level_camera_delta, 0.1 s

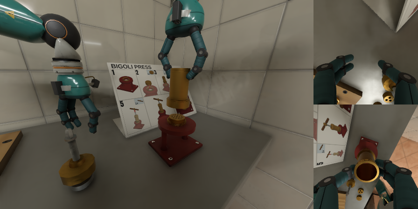R 61 2 289, -1 100 0, 83 1 -55, 41, tips 0 -29 145, 12 29 147, -12 30 147. L -219 152 278, 0 100 1, 95 1 -32, 57, tips 0 38 146, 12 -36 147, -12 -36 147. Base. Head 0 17. Camera 229, 0 30 96, 100 0 0

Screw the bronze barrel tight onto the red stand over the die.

R493511495500495500485t500532486i500474491m500473491 L500500500500500500501t500500500i500500500m500500500 B500500500 E500500
